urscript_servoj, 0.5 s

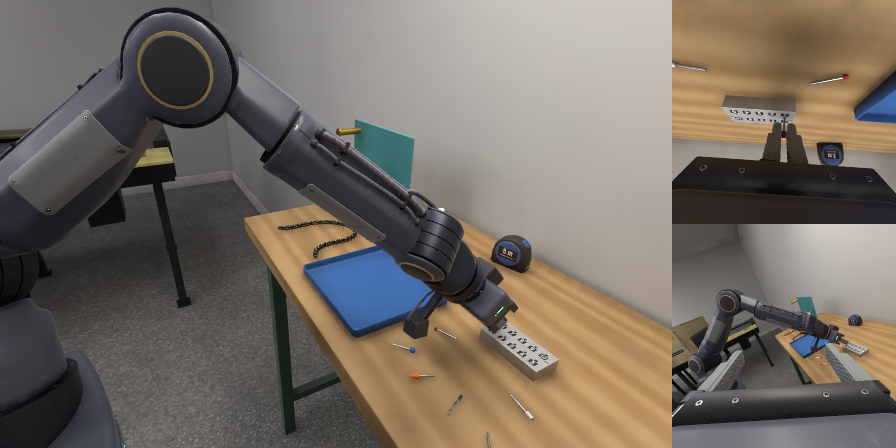R joints 63 10 21 103 57 99 71, 376 -288 315, 30 95 -7, 91 -31 -29, 110. L joints -31 63 -18 74 -55 19 66, 697 6 49, 67 -2 -74, 3 100 0, 7. Torso joints 511. Camera 275 -281 429, 41 80 -44, 89 -45 0
servoj([1.0918, 0.1714, 0.3664, 1.8011, 0.9863, 1.7309, 1.2421]) # right
rq_move(0) # right
servoj([-0.5327, 1.1031, -0.3129, 1.2830, -0.9566, 0.3232, 1.1582]) # left
rq_move(239) # left
set_torso([0.511])

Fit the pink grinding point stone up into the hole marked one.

servoj([-0.5400, 1.1224, -0.3336, 1.2842, -0.9611, 0.3018, 1.1812]) # left
rq_move(242) # left
